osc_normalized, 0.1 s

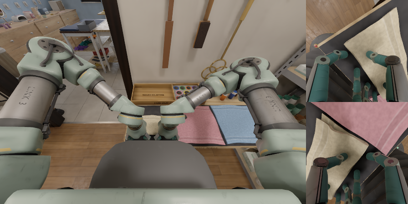R 330 -65 19, 13 0 -99, -99 0 -13, 52, tips 0 -34 146, 30 17 146, -30 17 146. L 331 72 19, 13 0 -99, 99 1 13, 52, tips 0 34 147, 29 -17 146, -29 -17 146. Base. Head 0 49. Camera 103 0 540, 66 0 -75, 0 -100 0

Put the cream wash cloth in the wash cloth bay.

[0.006, 0.000, -0.002, 0.001, -0.007, 0.000, 0.80, 0.000, 0.054, -0.024, -0.066, -0.037, -0.039, 0.066, -0.038, -0.039, 0.010, 0.000, -0.003, 0.000, -0.011, -0.007, 0.79, 0.000, -0.057, -0.024, -0.065, 0.039, -0.038, 0.066, 0.039, -0.037, 0.000, 0.000, 0.000, 0.000, 0.000]
